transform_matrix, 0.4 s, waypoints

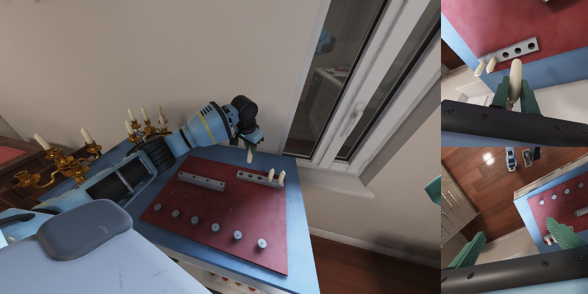R 335 -147 479, 0 0 -100, 0 100 0, 110. L 660 179 205, 29 -14 -95, 39 92 -2, 20. Base. Head 30 36. Camera 166 44 585, 70 40 -59, 50 -87 0
right matrix: -1.000 0.002 0.003 0.335 0.002 1.000 0.003 -0.147 -0.003 0.003 -1.000 0.479; gripper: 0.110
left matrix: -0.873 0.395 0.287 0.660 0.369 0.919 -0.140 0.179 -0.319 -0.016 -0.947 0.205; gripper: 0.020
base: 0.000 0.000 0.000
head: 0.525 0.635

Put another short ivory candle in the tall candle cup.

right matrix: -1.000 0.002 0.003 0.335 0.002 1.000 0.002 -0.147 -0.003 0.002 -1.000 0.480
left matrix: -0.962 0.099 0.253 0.581 0.091 0.995 -0.047 0.303 -0.257 -0.022 -0.966 0.227; gripper: 0.000
